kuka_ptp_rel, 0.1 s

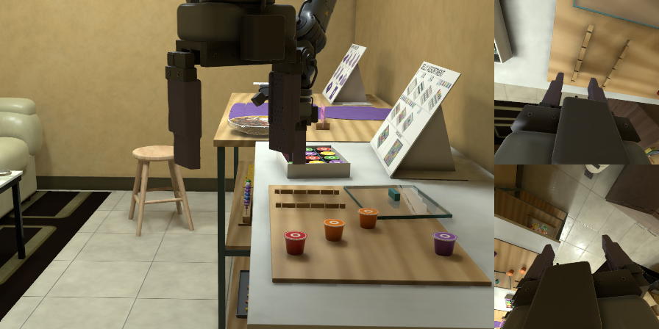R joints 82 24 -107 64 -68 2 131, 578 -213 278, 0 0 -100, 0 -100 0, 94. L joints -36 69 -54 112 10 -33 130, 37 342 88, 12 -7 -99, 84 -53 14, 49. Torso joints 681. Base. Camera 1000 -517 389, -78 58 -24, 60 80 1

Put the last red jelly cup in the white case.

R: PTP_REL {A1 0.00, A2 -0.04, A3 0.01, A4 -0.05, A5 0.00, A6 0.01, A7 0.00}
L: PTP_REL {A1 2.54, A2 -1.94, A3 1.23, A4 0.65, A5 -4.73, A6 -3.06, A7 1.63}
